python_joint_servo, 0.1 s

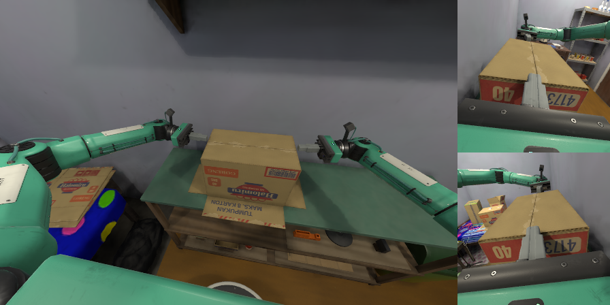R joints 60 51 -65 83 -19 67 -91, 626 -189 1063, -8 100 -3, 100 8 -1, 0. L joints 79 55 -95 84 0 65 -105, 624 199 1064, -6 -100 -2, -100 6 0, 0. Torso joints 653. Base. Camera 138 14 1450, 73 12 -68, 17 -99 0
right.servo_j([1.050, 0.897, -1.138, 1.447, -0.339, 1.167, -1.581])
right.gripper.move(0.000)
left.servo_j([1.377, 0.959, -1.650, 1.460, 0.006, 1.127, -1.833])
left.gripper.move(0.000)
torso.move(0.653)
base.move(0.000, 0.000, 0.000)

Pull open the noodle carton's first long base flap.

right.servo_j([1.050, 0.894, -1.138, 1.452, -0.341, 1.159, -1.578])
left.servo_j([1.374, 0.953, -1.648, 1.463, 0.005, 1.118, -1.833])
